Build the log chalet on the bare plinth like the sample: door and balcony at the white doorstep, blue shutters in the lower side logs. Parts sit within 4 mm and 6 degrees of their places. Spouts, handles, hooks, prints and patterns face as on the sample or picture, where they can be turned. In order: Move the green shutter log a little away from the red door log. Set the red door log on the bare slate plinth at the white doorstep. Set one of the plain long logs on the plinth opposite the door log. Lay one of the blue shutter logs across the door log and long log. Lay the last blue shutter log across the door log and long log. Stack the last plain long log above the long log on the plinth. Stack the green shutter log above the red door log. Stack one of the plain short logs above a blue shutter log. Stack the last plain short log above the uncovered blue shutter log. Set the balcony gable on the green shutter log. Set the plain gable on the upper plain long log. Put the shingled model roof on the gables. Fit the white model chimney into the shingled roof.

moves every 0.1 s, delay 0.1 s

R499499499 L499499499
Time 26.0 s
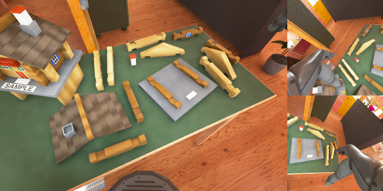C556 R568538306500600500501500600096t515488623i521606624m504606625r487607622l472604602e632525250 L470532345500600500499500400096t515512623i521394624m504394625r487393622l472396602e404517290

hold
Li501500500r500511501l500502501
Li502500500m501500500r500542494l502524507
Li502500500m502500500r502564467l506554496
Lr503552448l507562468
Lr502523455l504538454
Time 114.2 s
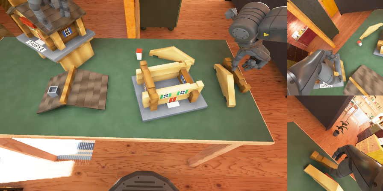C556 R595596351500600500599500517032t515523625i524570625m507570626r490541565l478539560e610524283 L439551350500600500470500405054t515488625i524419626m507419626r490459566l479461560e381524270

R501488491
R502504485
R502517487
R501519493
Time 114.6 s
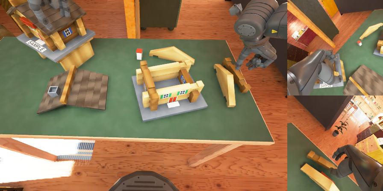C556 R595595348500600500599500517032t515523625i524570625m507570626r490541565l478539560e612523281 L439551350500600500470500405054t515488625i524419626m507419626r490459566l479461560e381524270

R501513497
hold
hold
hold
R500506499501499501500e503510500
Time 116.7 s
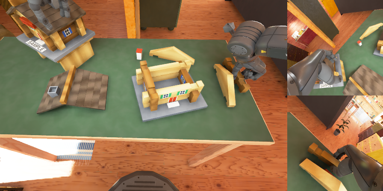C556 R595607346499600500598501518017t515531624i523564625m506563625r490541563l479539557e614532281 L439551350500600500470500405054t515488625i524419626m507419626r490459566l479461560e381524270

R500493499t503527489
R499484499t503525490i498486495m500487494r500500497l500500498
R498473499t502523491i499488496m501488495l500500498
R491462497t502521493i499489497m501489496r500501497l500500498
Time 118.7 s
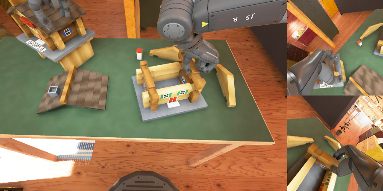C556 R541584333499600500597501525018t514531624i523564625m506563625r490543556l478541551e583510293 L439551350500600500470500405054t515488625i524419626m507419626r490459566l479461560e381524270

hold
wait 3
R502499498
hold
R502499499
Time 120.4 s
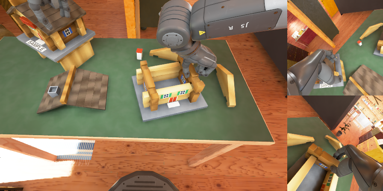C556 R541588332501600501596499527018t514531624i523564625m506563625r490543556l478541551e582512294 L439551350500600500470500405054t515488625i524419626m507419626r490459566l479461560e381524270

R501505499
hold
hold
hold
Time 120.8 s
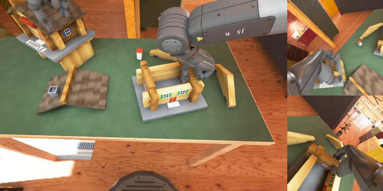C556 R541591333501600501596498527018t514530624i523564625m506563625r490543556l478541551e582513295 L439551350500600500470500405054t515488625i524419626m507419626r490459566l479461560e381524270

hold
Rt501515496i499492498m500493498
R501499499t500505499i500497499m500498499
R501498499t500499500i500501500m500501500
R501497499t500499500i500501500m500501500
R501494499t500498500i500502500m500502500
R501490499t500498500i500502500m500502500
R501483499t500494500i500506500m500506500r500499501l500499501
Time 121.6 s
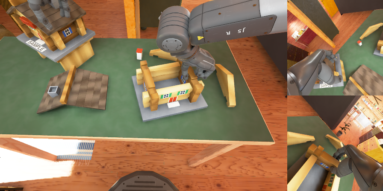C556 R542590332501600501596499527023t514528624i523566625m506566626r490543556l478541551e582512294 L439551350500600500470500405054t515488625i524419626m507419626r490459566l479461560e381524270

R504476500t500489500i500511500m500511500r500499502l501498503
R517474502500502500500t501487500i500514500m500514500r500500505l501498505
R531478504499505501500t501490500i500509500r500499504l501499503
R544489507499509501500r500499507l500500502
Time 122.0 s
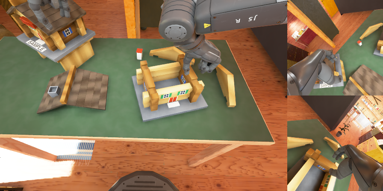C556 R546581333501600501597498525047t515517624i523578625m506578626r490542559l479539555e588509291 L439551350501600500470500405054t515488625i524419626m507419626r490459566l479461560e382524270

R550501509500511501500l500500502e527504488
R552509509500511500500r500499504
R551513509500511500500r500500502
R549518509499511500500l501500502
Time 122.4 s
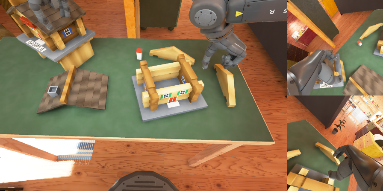C556 R564582337500600500599500511053t515513624i523580625m506581626r490540565l478539557e599512286 L439551350500600500470500405054t515488625i524419626m507419626r490459566l479461560e381524270

R545522508500510500500
R533522505500506500500
R518518502500503500500l500500501
R507511500l500500501
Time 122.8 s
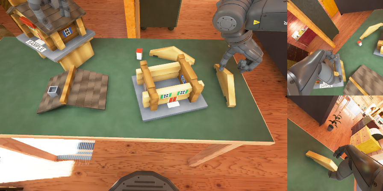C556 R580590340499600499600501500053t515513624i523580625m506581626r490540566l479539559e604518285 L439551350500600500470500405054t515488625i524419626m507419626r490459566l479461560e381524270

hold
hold
hold
hold
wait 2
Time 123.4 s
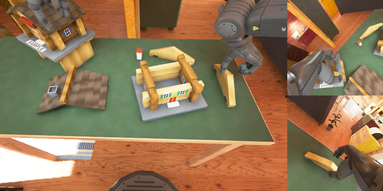C556 R581592341500600499600500499053t515513624i523580625m506581626r490540566l478539559e605518285 L439551350500600500470500405054t515488625i524419626m507419626r490459566l479461560e381524270

R499499499
hold
hold
hold
R501508499501501500500t500503500i500497500m500497500
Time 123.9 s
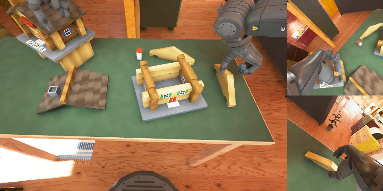C556 R581592340500600499600500499053t515513624i523580625m506581626r490540566l478539559e604518285 L439551350500600500470500405054t515488625i524419626m507419626r490459566l479461560e381524270

R501517499t500505500i500495500m500495500
R501523499t500505500m500495500
R500522499t500505500i501495500m500494500
R500514499t500504500i501495500m500495500
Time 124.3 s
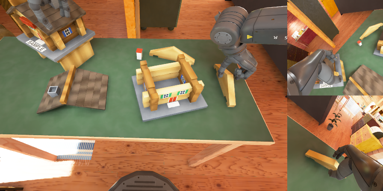C556 R581601340500600500600500498042t515518624i523575625m506576626r490540566l478539559e604522287 L439551350500600500470500405054t515488625i524419626m507419626r490459566l479461560e381524270

Rt500504500m500496500
Ri500499500
Rt501513498i499494499m500493498r500500498l501500498
Rt500502500i499499500m500498500r500499500l501500500
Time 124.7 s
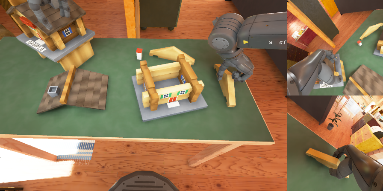C556 R581602341500600500600500498032t516523624i524571625m506570625r490540566l479539559e604523288 L439551350500600500470500405054t515488625i524419626m507419626r490459566l479461560e381524270

Rt500512497i499493499m500493498r500500499l500500499
Rt499500501i500498501m500497501r500500501l500500501
Rt499501501i501497501m500496501
Rt500499500i501500500m500500501
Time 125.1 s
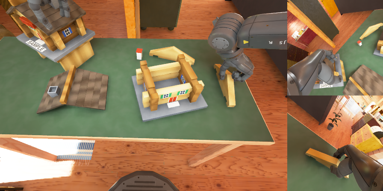C556 R581602341500600500600500498022t515528624i524566626m506566625r490540566l479539559e604523287 L439551350500600500470500405054t515488625i524419626m507419626r490459566l479461560e381524270

Rt502518494i499492497m500492496r500500498l500500499
Rt504532486i498485494m499486492r500500497l501500497
R501498499t504536483i497482493m499482491
R500494499t504535483i497482493r500500497l501501497e497495500
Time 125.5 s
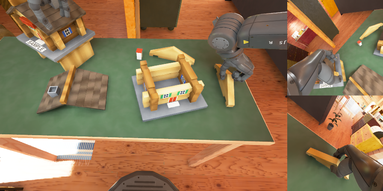C556 R581602341500600500600500498017t516532623i524564624m506564624r490540564l479539557e604523287 L439551350500600500470500405054t515488625i524419626m507419626r490459566l479461560e381524270

R499485498500501500500t504537482i497480493m500481492r500500497
R497474496500503500500t504536482l500500498
R493466490500507500500t504534483m499482492r500500497l500500498
R487463483500513500500t503531486i498482494m498483493l500500498
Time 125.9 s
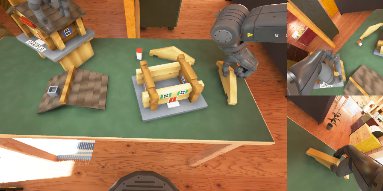C556 R579593339500600500600500494017t516532623i523564625m507564625r490540560l479540554e604518286 L439551350500600500470500405054t515488625i524419626m507419626r490459566l479461560e381524270

R482466478500517500500t502527489i499485495m498486494r500501497l500501498
R480471476500519500500t502524490i499486495m500487494l500501498
R480476475500520500500t501521492i499488496m500489495r500501498
R480479475500520500500t501519494i498489497m500490496r500501498l500501499
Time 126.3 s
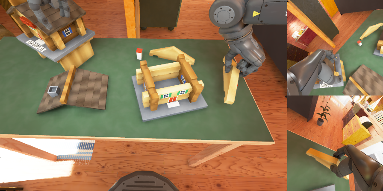C556 R573583331500600501596500473017t516532623i524564625m506564625r490541558l478541552e602514285 L439551350500600500470500405054t515488625i524419626m507419626r490459566l479461560e381524270

R479482476499520500500t501518494i498490497l500501499e488488501
R478483477499520500500m499491496r500501499e483482500
R477485480500521500500i499491497r499502499e480480500
R475485483500521500500t501520493i499490497e482484501
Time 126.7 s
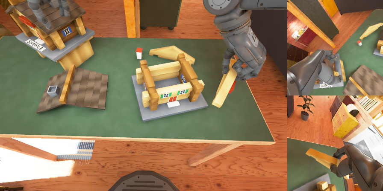C556 R565575322500600500585500447018t515531623i523564625m506564625r490542556l478542551e597508284 L439550350500600500470500405054t515488625i524419626m507419626r490459566l479461560e381524270

R473487486500520500500t501522492i499489496m500489496
R471489489500520501500t501523491i499488496m500489495
R469491493500520501500
R468492496500520501500
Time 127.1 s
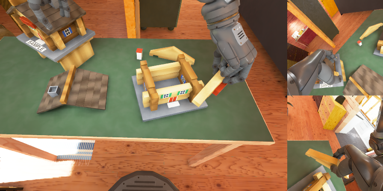C556 R552571317500600501564500423017t514531623i524563625m506564625r489543556l478542551e589503286 L439551350500600500470500405054t515488625i524419626m507419626r490459566l479461560e381524270

R466494500500520500500
R464496503500520500500e473500511
R462499505500519500500e470502512
R459503507500519501500e472507513
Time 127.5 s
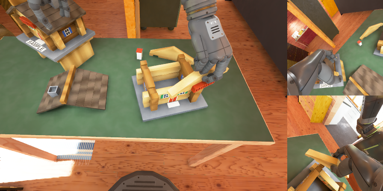C556 R539569317501600500544500410017t514531623i524563625m506564625r489543556l478542551e581503289 L439551350500600500470500405054t515488625i524419626m507419626r490459566l479461560e381524270

R464507506500516501500e478513514
R475511504500511501500
R487512502500506501500
R496508500t503523491
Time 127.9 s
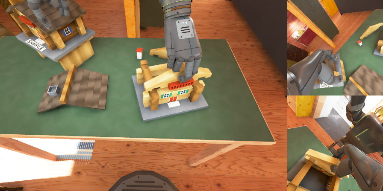C556 R526572319501600500525500403017t514531623i524563625m506564625r489543556l478542551e572506294 L439550350500600500470500405054t515488625i524419626m507419626r490459566l479461560e382524270

R500503499
hold
hold
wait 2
R502499499
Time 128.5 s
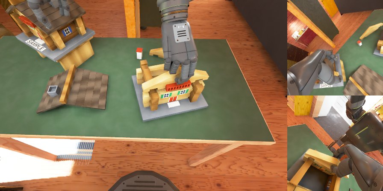C556 R525574320500600500524500403017t515531623i524564625m506564625r489543556l478542551e571508295 L439550350500600500470500405054t515488625i524419626m507419626r490459566l479461560e382524270

hold
R502499499
hold
hold
R502501499499501499500
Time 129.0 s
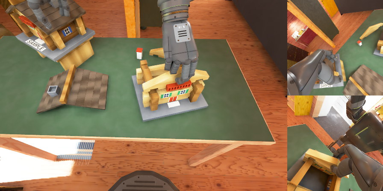C556 R526574320500600500524500403017t515531623i524564625m506564625r489543556l478542551e572508295 L439550350500600500470500405054t515488625i524419626m507419626r490459566l479461560e381524270

R502504499498502499500
R501508499
R501510499
R501511499
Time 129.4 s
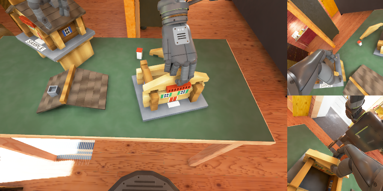C556 R526577320501600498523498403017t515531623i524564625m506564625r489543556l478542551e571509296 L439550350500600500470500405054t515488625i524419626m507419626r490459566l479461560e382524270

R501511499
R501508499
R501505499
Rt504523491
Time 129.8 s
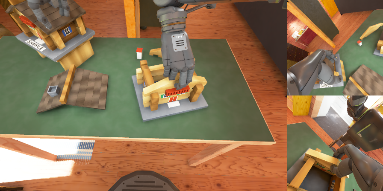C556 R526581320501600498523498403017t515531623i524564625m506564625r489543556l478542551e571511297 L439550350500600500470500405054t515488625i524419626m507419626r490459566l479461560e381524270

hold
hold
R501500499t503518494i498491497m500491497 L508502504
R501499499t501506498i499497499m500497499 L517505511
Rt500499500i500501500m500501500 L529510520
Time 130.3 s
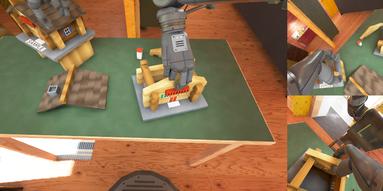C556 R526581320501600498523498403018t515531623i524564625m507564625r489543556l478542551e572512297 L440551351500600500470500405054t515488625i524419626m507419626r490459566l479461560e383524273

R501498499t500499500 L538514526
R501494499t500499500i500502500m500502500 L544517529
R501489499t500498500i500502500m500502500 L545517529e536497532
R501480499t500494500i500506500m500506500r500499501l500499501 L546517528
